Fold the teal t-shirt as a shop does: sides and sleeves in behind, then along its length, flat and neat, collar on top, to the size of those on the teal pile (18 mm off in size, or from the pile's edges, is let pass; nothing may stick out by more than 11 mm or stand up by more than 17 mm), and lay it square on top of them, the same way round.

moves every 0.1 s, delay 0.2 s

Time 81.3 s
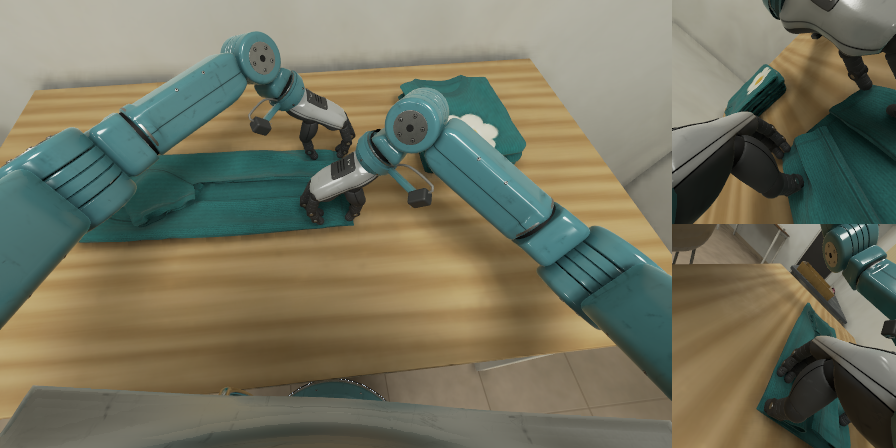C559 R498617323500600500400500497036t515521624i521572625m504573625e575587283 L494617360501600500402501483037t515479625i521427625m504427626e427568303

R500504500 L500505501500500501500
Li501500501
Rt501501500 L499505500m500500499
hold
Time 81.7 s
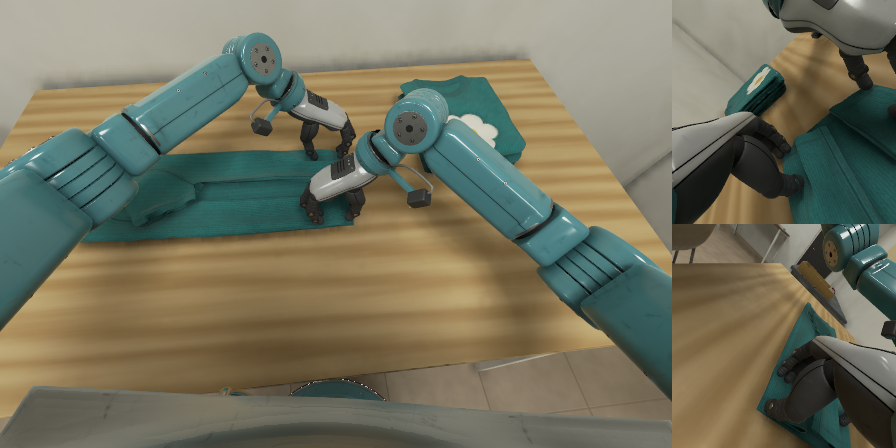C559 R498617323500600500400500497037t515521624i521572625m504572625e575587284 L495617361500600500402500483037t515480625i521428625m504427626e428568303

Rt501503500i500498500m500498500 Lt499498500i500501500m500501500
R499503500t501510498i500494499m500497499 L498504500t500492499i500505499m500503500
R498503500t502521495i500487497m500493498 L496504499t501483496i499511498m500506499
R497503500t503533489i499479494m500489497 L495504499t502470491i499519495m500510497
R497503500t504534485i499478492m500488496 L495504499t504464485i499524492m500513496
R497502500t503524489i499483494m500490497 L496503499i499519492m500511496
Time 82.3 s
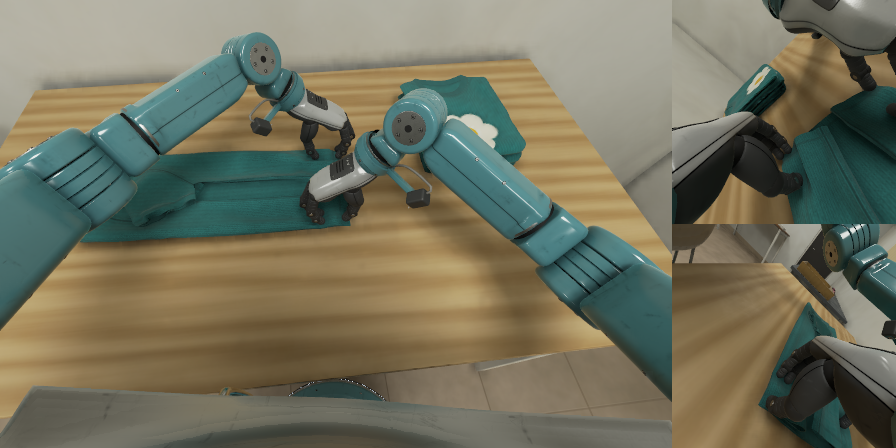C559 R498617323500600500400500497030t515525624i521569625m504570625e575587284 L494617361500600500402500483032t515477624i521430625m504429625e427568303

R497502500t502515493i500486495 L496503499t502482492i499516494m500508498
R496502500t502514494m500494499 L495504500t501485494i500515495
R496503500t502514494i501486495 L495504500t502484493i501516494
R497503500t501513495i500487496m501494499 L495505499t502484493i500516494m501506498
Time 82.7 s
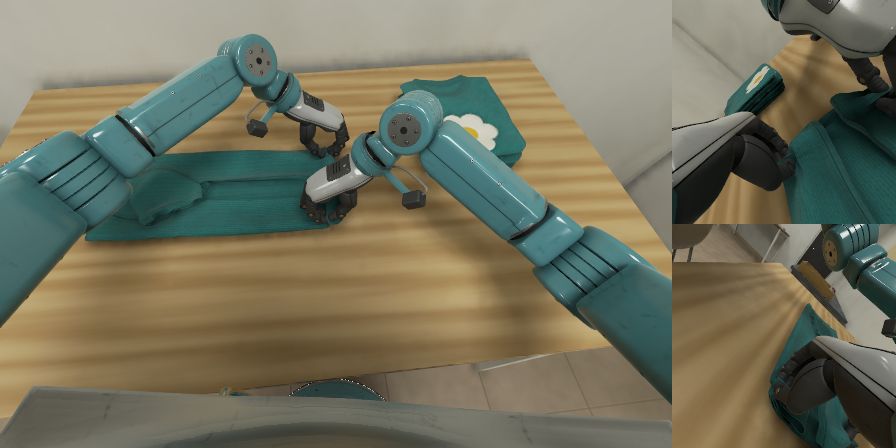C559 R496618323500600500400500497000t516545619i520559623m504560622e574587284 L493618360500600500402500483002t516457619i519440623m504440622e426569302

R497503499t501515494i499486495m501494499 L495505499t501485494m501506499
R496504499i499486495 L494505499i499516495
R496504500t502519491i499484493m500492497 L494505499t502481491i500519493m500507498
R497504500t503523488i500481491m500491496 L494506499t503474486i500523490m500510496
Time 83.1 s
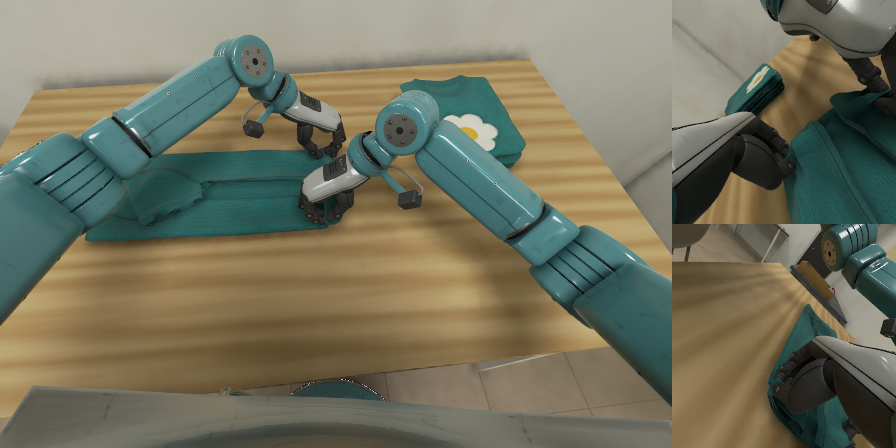C559 R495618323499600500400499497000t517544620i521558624m505558623e573587284 L491618360501600500402501483001t517457620i520441624m505441623e425569302

R497503500t503525487i499479491m500491496 L494506499t503473485i499524489
R496503500t503526486i499479490m500490496 L494506499t503472485m500510496
R496504500t503527485 L494506499t503471484i499525488
R497503500t504528485i495480491m501489496 L494505499i499526488m500510496
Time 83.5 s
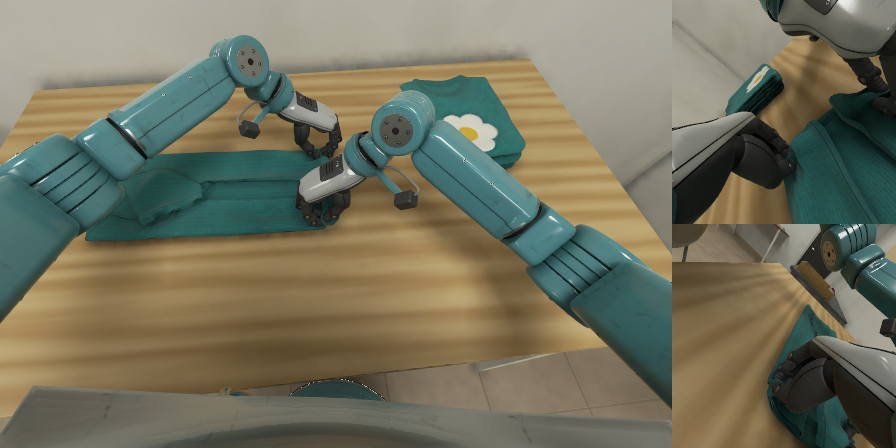C559 R494618323499600500400499497000t517544620i525555623m504557623e572587284 L490618360501600500402501483000t517457621i520441625m504443623e423569302

R497503501i500479490m501490496 L494505499t503471484
Rt507529484i500478489 L495506500m501510495
R499504500t506530483i498478489m500489495 Lt503470483i499527487m501510495
L497505500m501510495
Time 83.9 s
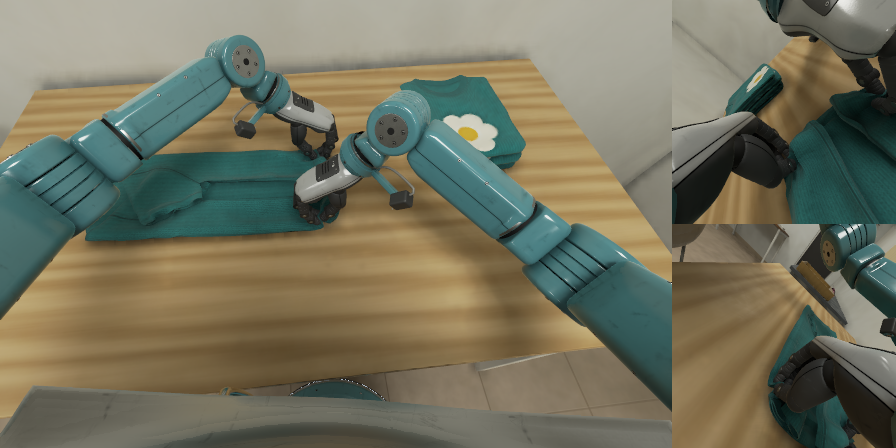C559 R492618323499600500400499497000t515544621i522555624m504556624e570587285 L489617360501600500402501483000t517457621i520441625m503445624e422569301

Rm501489495 Lt503469483
Rt506531483i498477489
Rm502489495 Li499528487
Ri498477488 Lm501510495
Rt506532482i498476488m501488494 Lt503469482
Lt503468482m501510495
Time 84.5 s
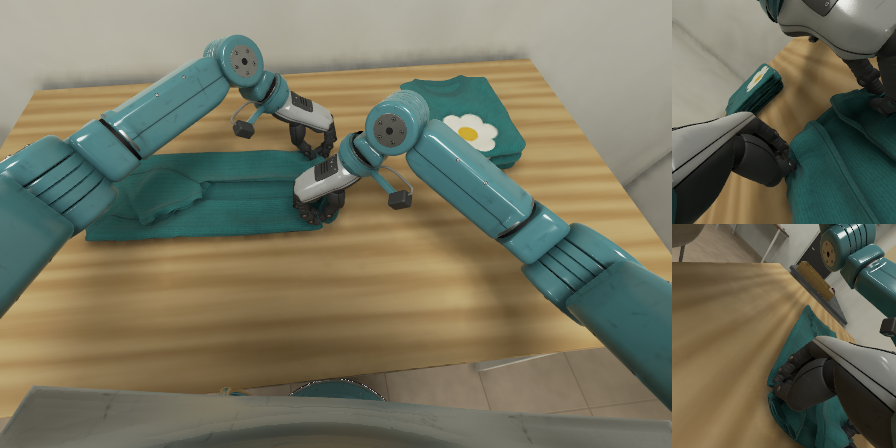C559 R492617323499600500400499497000t515544622i522554625m504555624e570587285 L488617360501600500402501483000t517457622i520441626m504445623e422569301

Li499529486m501510495
Rt506533481i498476487m501487494
R500504500500500499500 Lm501511495
R500501500 L497503500t503467481
R499498500500500498500i498475487 L497499500
R498494500 L497495500500500500500i498530485
R497491500500500499500 L497492500
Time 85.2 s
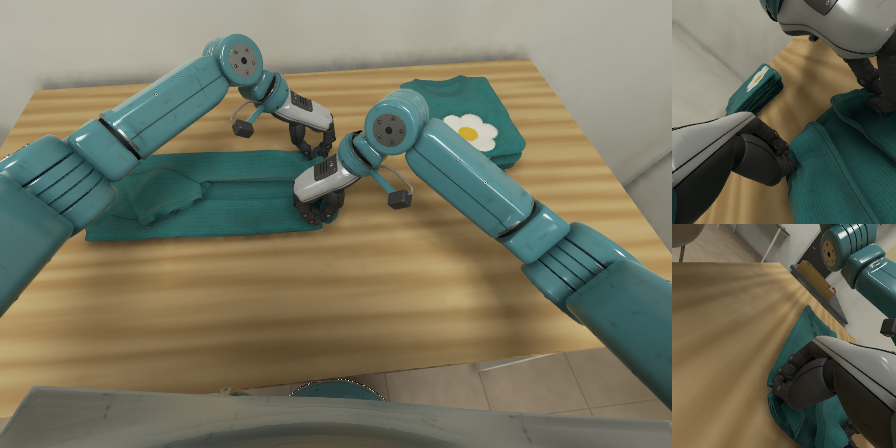C559 R492617323500600500400500497000t515544622i521554625m503554625e570587285 L488617359501600500402501483000t518458622i521442626m504448623e422569301

R497488500500500498500t506534480 L496489500
R496486500500500498500m502488493 L496486500500500499500t503466480m501510495
R495485500500500498500 L496485500
R495485500500500497500 L495485500500500499500
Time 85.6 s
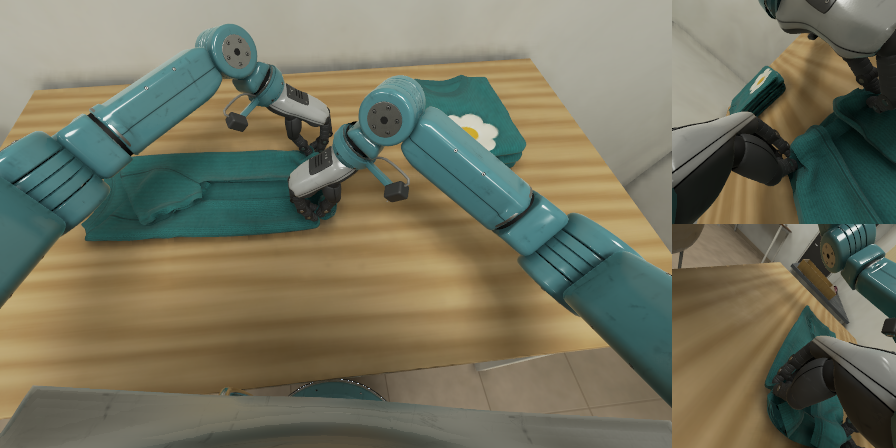C559 R491614323503600500400503497000t514544622i521554625m503553625e569585287 L487614359501600500402501483000t518458623i522442626m504448623e420568301

R494484500500500496500 L494484500500500498500
R493484500500500496500 L493484500500500497500i497530485
R491484499500500495500 L492483500500500497500m501504498
R490484499500500495500i498474486 L491484500501500497500
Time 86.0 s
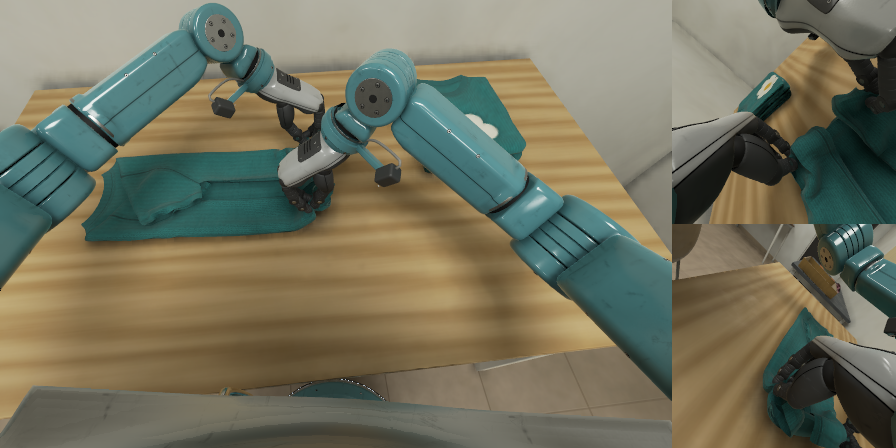C559 R489606323508600500400508497000t514544622i521554625m501553624e566581290 L484606359504600500402504482000t519457622i522442626m504453621e417566301

R490484499500500495500 L491484500501500496500t502466481i497531485
R490485500500500495500 L491486500500500496500t502466480
R489486500500500495500 L490487500500500497500i497531484m501505497
R489488499500500495500e487482509 L489488500501500497500t502465480
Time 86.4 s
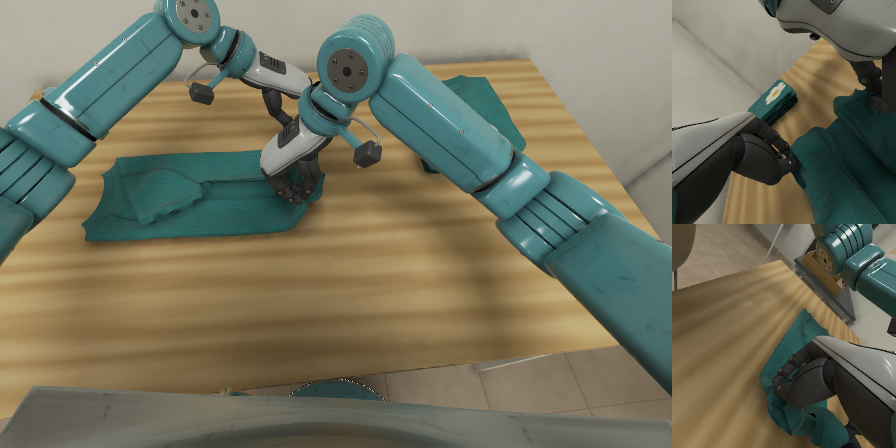C559 R485599322515599500401515497000t514544622i521554625m501553624e560575294 L481599359509600502402509483000t519457623i522442627m504453621e413565300

R489489499501500495500e489480509 L489489499501500497500m501506497
R490490499501500495500e489481508 L490490499500500497500
R491492499500500496500m504489494e490483506 L491492500500500498500
R492494500500500497500e491485505 L492493500500500498500
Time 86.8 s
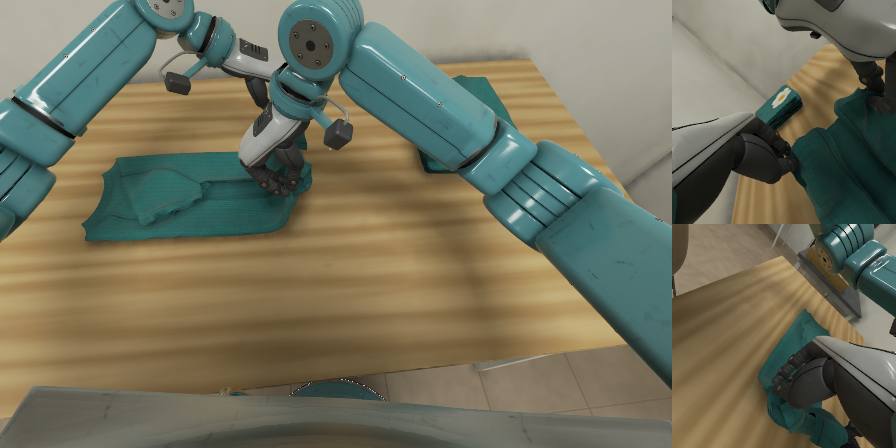C559 R481594322522598501402522497000t514544622i521554625m501553624e554568298 L477594359513599503402513483000t519457623i522442627m505453622e409564299

R493495500500500497500m503488494e492486504 L493494500500500498500
R494496499500500498500m500487493e494489503 L494496500i496532484
L497498500500500499500
R500500500500500500500
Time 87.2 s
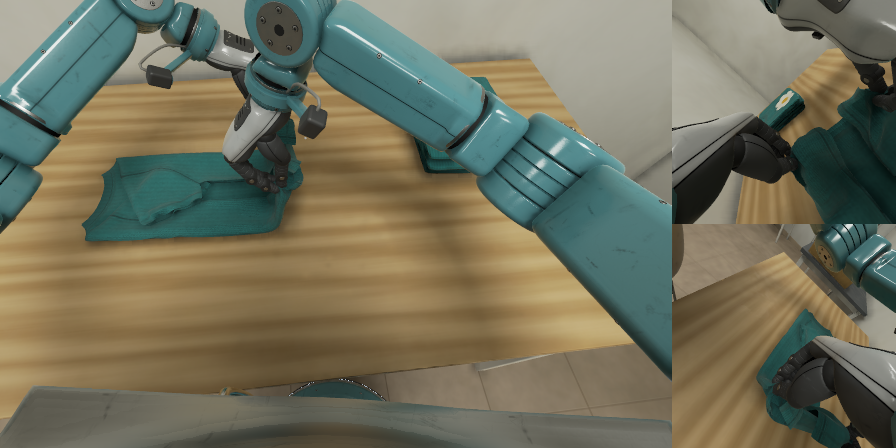C559 R477591322528596501404528497000t515544622i522554625m506554625e550561300 L473591359516599503403517483000t519457623i522442627m506452622e406563298

R500500500
hold
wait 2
B499507500
B497520500
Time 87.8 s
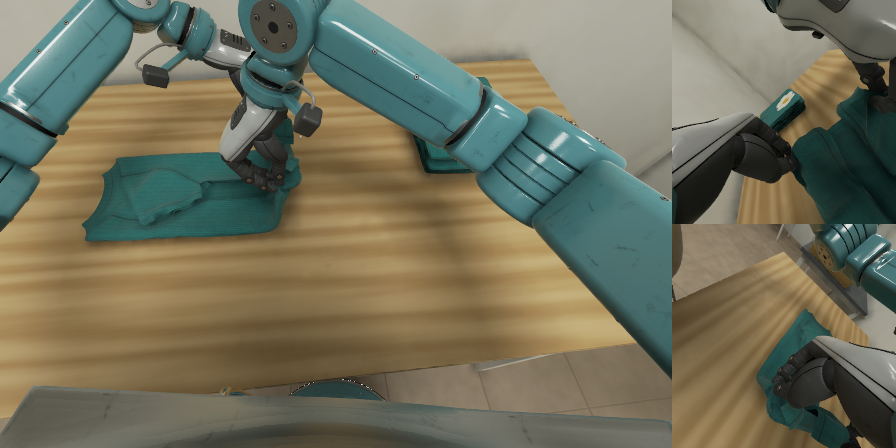C559 R477591322528596501404528497000t514545622i521554625m502553625e549560300 L473591359517598503403517483000t519457623i522442627m506452622e406563298

B496534500
B494545500
B493553499
B493557499
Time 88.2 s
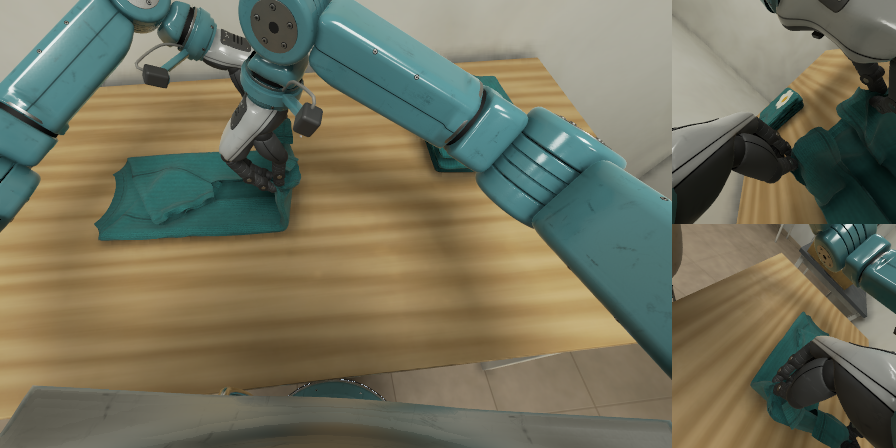C559 R477591322528596501404528497000t514545622i521554625m502553625e549560301 L473591359517599503403517483000t519457623i522442627m506452622e405563298

B493558500
L500501500 B493556500
B493550499
B494540499
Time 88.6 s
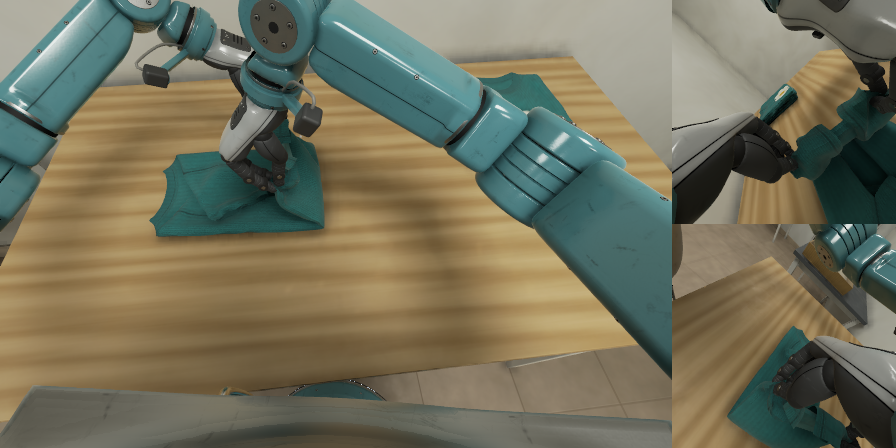C559 R477591322528596501404528497000t514545622i521554625m502553625e549560300 L473591359517598503403517483000t519457623i522442627m506452622e406563298

B496529500
B498516500
hold
hold
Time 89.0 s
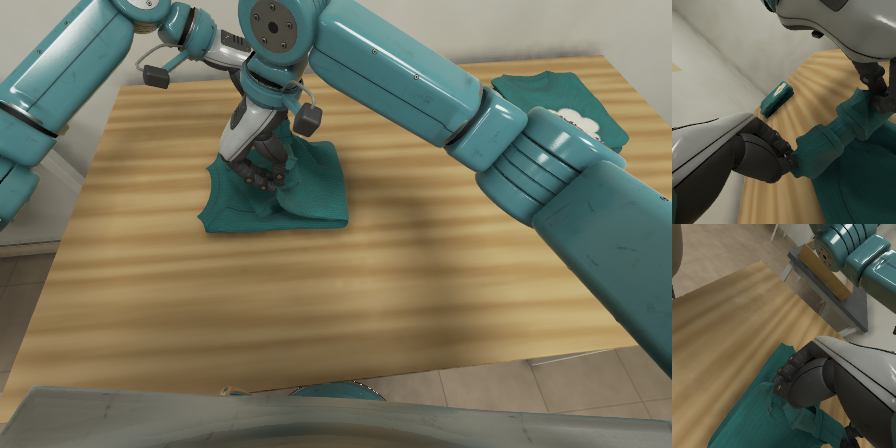C559 R477591322528596501404528497000t514545622i521554625m502553625e550560301 L473591359517598503403517483000t519457623i522442627m506452622e406563298

hold
hold
hold
hold
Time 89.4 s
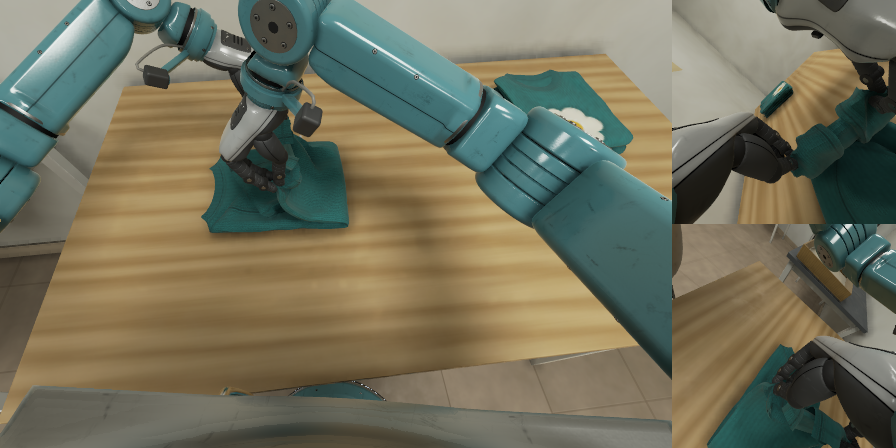C559 R477591322528596501404528497000t514545622i521554625m502553625e549560300 L473591359517599503403517483000t519457623i522442627m506452622e405563297

hold
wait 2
R501500500 L501500500
R503500501 L503500500 B500502500
R505500501 L505500501 B499504500
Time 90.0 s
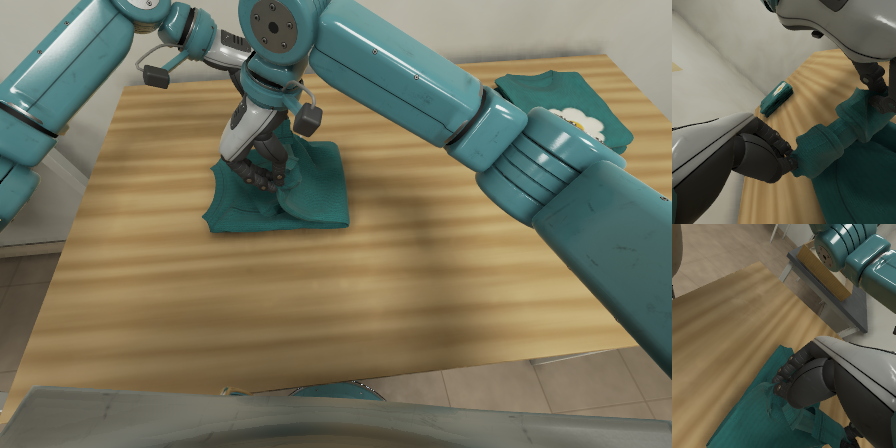C559 R477591322528596501404528497000t514545622i521554625m502553625e549560300 L473591359517598503403517483000t519457623i522442627m506452622e406563297

R506500501 L506500502 B498506500
R508500501 L508500502 B498508500
R510500502 L510500502 B498510500
R512500503 L512500502 B497512500
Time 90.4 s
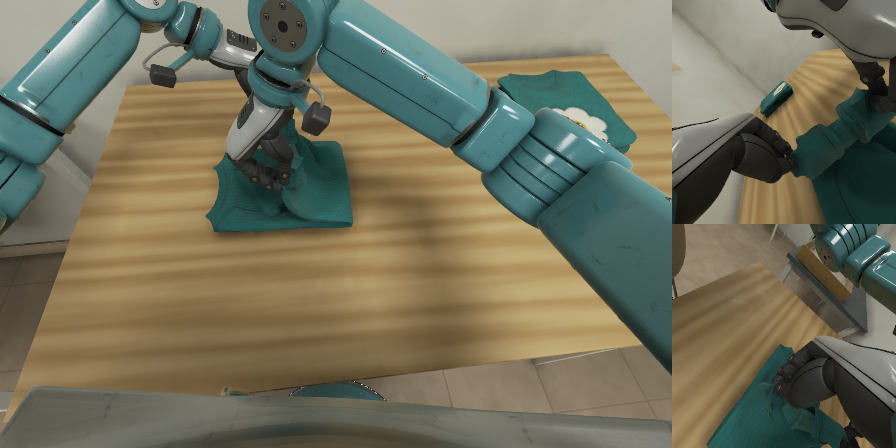C559 R479591322528596501404528497000t514545622i521554625m502553625e551560300 L475591360517599503403517483000t519457623i522442627m506452622e407563298

R513500503 L513500502 B497513500
R514500502 L514500502 B497513500
R515501503 L515500503 B496514500
R516500503 L515500504 B496515500
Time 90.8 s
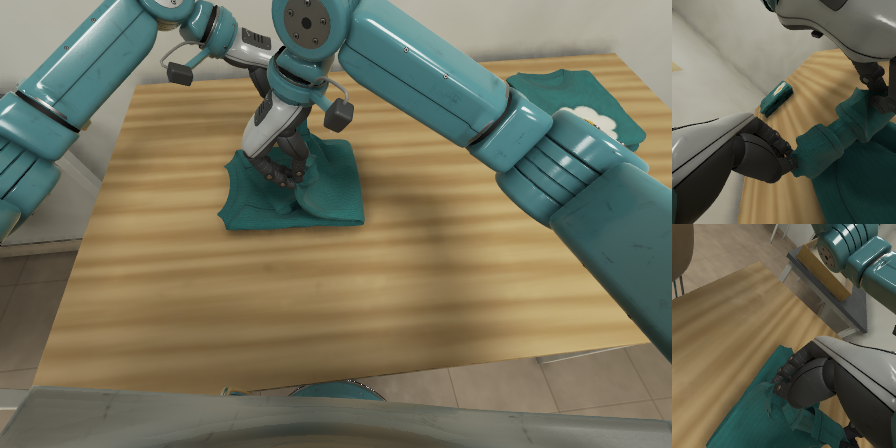C559 R484591323528596501404528497000t514545622i521554625m502553625e556561301 L480591361517599503403517483000t519457623i522442627m506452622e411563300

R515499503 L515499503 B497515500
R515500503 L515500503 B497514500
R515501503 L515501503 B496514500
R514500502 L515500502 B496514500
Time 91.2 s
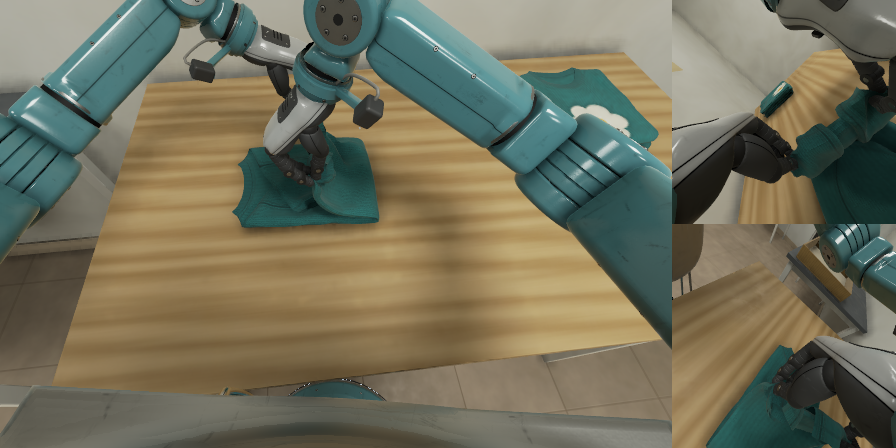C559 R491591325528596501404528497000t514545622i521554625m502553625e562562301 L487591362517598503403517483000t519457623i522442627m506452622e417563302

R512499502 L513499502 B497512500
R512500503 L511500503 B498511500
R511500503 L510500503 B498509500
R508500501 L508500501 B498508500
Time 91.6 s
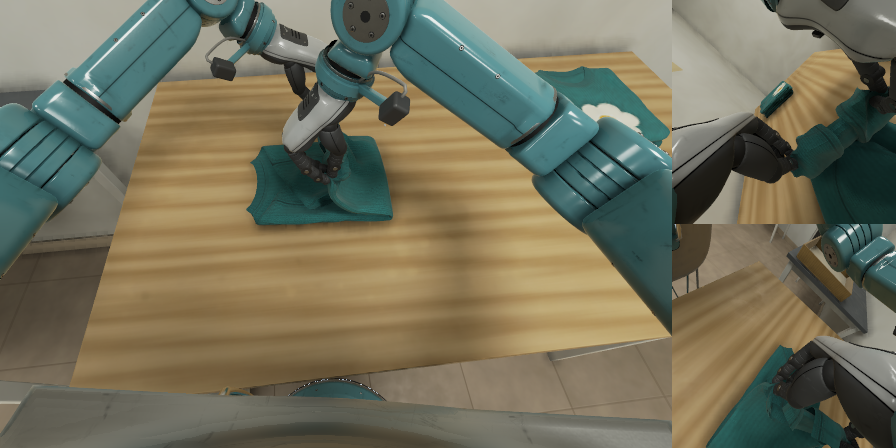C559 R497591326528596501404528497000t514545622i521554625m502553625e566563300 L493591363517598502403517483000t519457623i522442627m506452622e421562304

R506500500 L506500500 B498506500
R504500501 L504500501 B499504500
hold
hold
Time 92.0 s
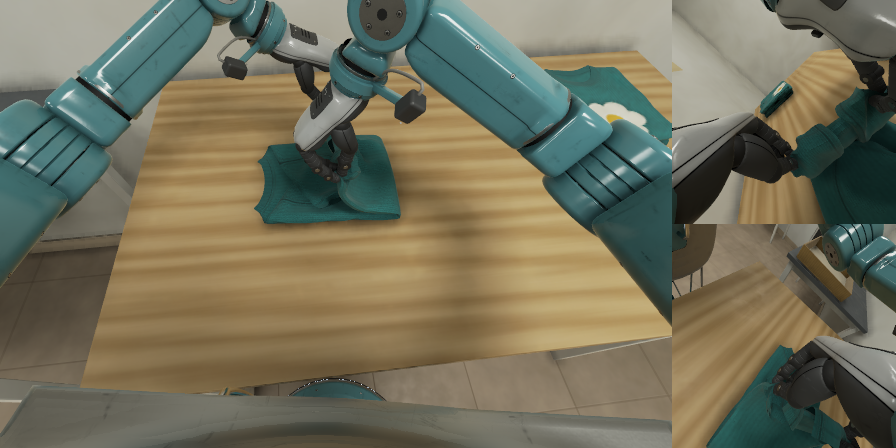C559 R500591326528596501404528497000t514545622i521554625m502553625e569563300 L496591364517598503403517483000t519457623i522442627m506452622e424562305

hold
hold
L500500500
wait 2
R498501500500500499500 L498501500500500499500
R496502500500500497500e497493503 L496502500501500498500
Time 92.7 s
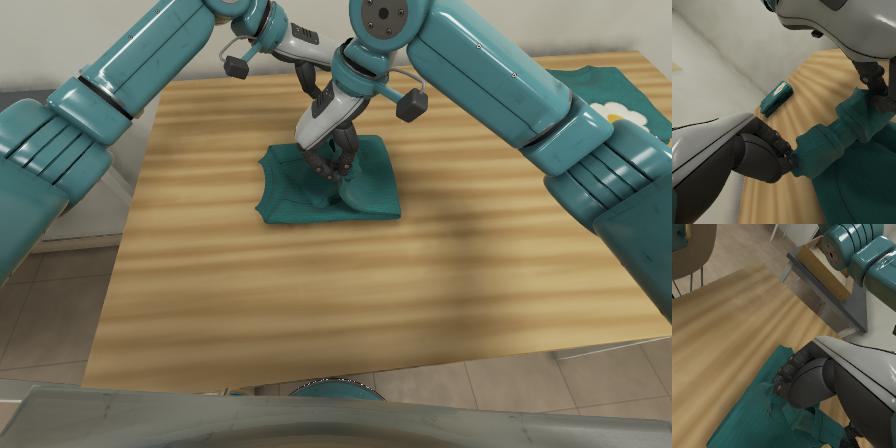C559 R500591326528596501404528497000t514545622i521554625m502553625e569563299 L496591364517599503403517483000t519457623i522442627m506452622e424562305

R494504499500500496500e496490504 L494504500501500497500
R493504499500500496500e493491504 L493504500501500496500
R493505500500500495500e490494503 L492505500501500495500
R492506500501500494500 L491507499501500495500
